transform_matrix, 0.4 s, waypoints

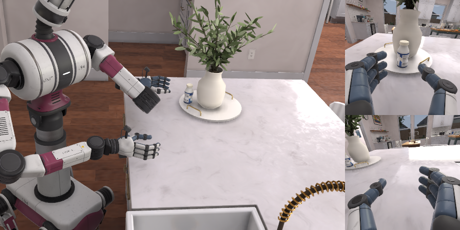R 526 127 100, 51 86 -9, 86 -51 -2, 69, tips 0 -44 145, 23 43 147, 0 42 146, -23 43 147. L 248 582 97, 75 65 -9, 66 -75 0, 65, tips 0 43 145, 23 -41 147, 0 -41 146, -23 -40 146. Camera 1357 -950 1032, -49 71 -50, 79 60 8
right matrix: 0.062 0.860 0.506 0.526 0.067 -0.509 0.858 0.127 0.996 -0.020 -0.089 0.100; gripper: 0.069; thumb: 0.000 -0.044 0.145; index: 0.023 0.043 0.147; middle: 0.000 0.042 0.146; ring: -0.023 0.043 0.147
left matrix: 0.062 0.657 0.751 0.248 0.059 -0.754 0.655 0.582 0.996 0.003 -0.086 0.097; gripper: 0.065; thumb: 0.000 0.043 0.145; index: 0.023 -0.041 0.147; middle: 0.000 -0.041 0.146; ring: -0.023 -0.040 0.146

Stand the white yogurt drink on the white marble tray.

done
